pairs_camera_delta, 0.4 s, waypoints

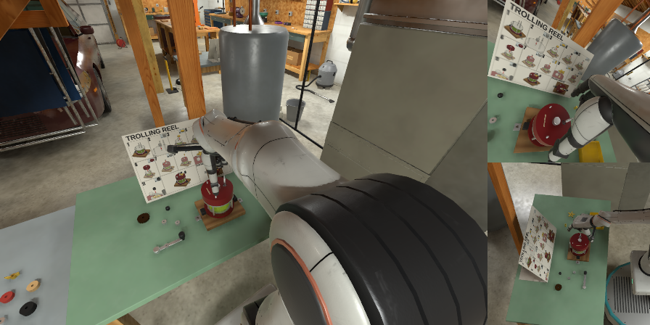R -102 40 761, 1 77 64, -11 -63 77, 100, tips 22 -16 175, 22 149 176, 9 62 105, -14 58 94, -31 55 84. Base. Camera 722, 0 -77 -63

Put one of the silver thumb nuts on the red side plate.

position x=-14 y=+10 z=+3 rotation rx=+0.0 ry=+1.3 rz=+1.1 grip=-29 thumb thumb_x=+0 thumb_y=+20 thumb_z=+1 index index_x=+0 index_y=-23 index_z=+2 middle middle_x=+0 middle_y=+0 middle_z=+0 ring ring_x=+0 ring_y=+0 ring_z=-1 little little_x=+1 little_y=+0 little_z=+0 | base forward=+0 left=+0 turn_left=+0.0
